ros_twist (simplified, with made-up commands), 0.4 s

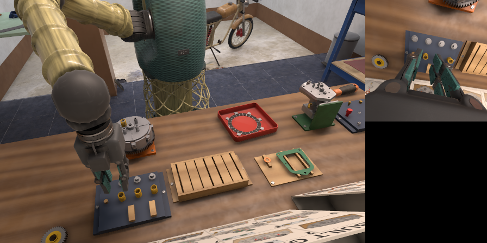R 914 -380 91, -1 1 -100, 18 98 1, 28. Base. Camera 1267 -307 529, -73 19 -65, 29 96 -4

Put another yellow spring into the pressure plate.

twist: {linear: {x: 0.009, y: -0.003, z: -0.050}, angular: {x: 0.00, y: 0.00, z: 0.04}}
gripper: {position: 0.028}
cmd_vel: {linear: {x: 0.000, y: 0.000}, angular: {z: 0.000}}
